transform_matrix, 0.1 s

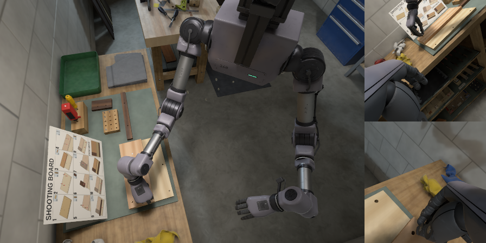R 622 -189 93, -1 0 -100, 60 80 0, 0, tips 16 40 125, 21 54 125, 5 53 126, -12 42 56, -28 40 51. L 488 250 161, 0 0 -100, -47 88 0, 88, tips 15 5 124, 25 -98 126, 5 -98 125, -15 -99 122, -38 -94 107. Base. Camera 725 5 1109, -46 -18 -87, -40 92 2
right matrix: -0.797 0.604 -0.006 0.622 0.604 0.797 0.000 -0.189 0.005 -0.004 -1.000 0.093; gripper: 0.000; thumb: 0.016 0.040 0.125; index: 0.021 0.054 0.125; middle: 0.005 0.053 0.126; ring: -0.012 0.042 0.056; little: -0.028 0.040 0.051
left matrix: -0.884 -0.468 -0.001 0.488 -0.468 0.884 -0.002 0.250 0.002 -0.002 -1.000 0.161; gripper: 0.088; thumb: 0.015 0.005 0.124; index: 0.025 -0.098 0.126; middle: 0.005 -0.098 0.125; ring: -0.015 -0.099 0.122; little: -0.038 -0.094 0.107
base: 0.000 0.000 0.000

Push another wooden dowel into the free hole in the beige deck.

right matrix: -0.797 0.604 -0.005 0.622 0.604 0.797 0.000 -0.189 0.004 -0.003 -1.000 0.077; thumb: 0.016 0.049 0.122; index: 0.021 0.051 0.124; middle: 0.005 0.047 0.123; ring: -0.012 0.043 0.056
left matrix: -0.884 -0.467 -0.001 0.488 -0.467 0.884 -0.002 0.249 0.002 -0.002 -1.000 0.161; thumb: 0.015 0.004 0.125; middle: 0.005 -0.098 0.126; little: -0.039 -0.096 0.106
